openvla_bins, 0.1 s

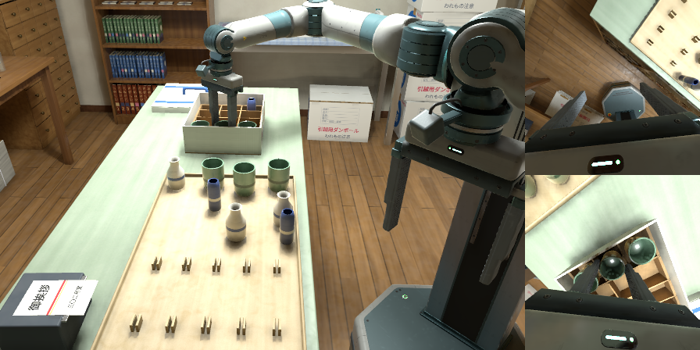R -119 -152 1298, -1 85 53, -75 -35 56, 62. L 232 92 564, 0 85 53, -68 -39 62, 128. Base. Camera 632, 0 -85 -53

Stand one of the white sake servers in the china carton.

129 120 119 128 128 128 123 128 128 128 128 128 128 255 128 128 128
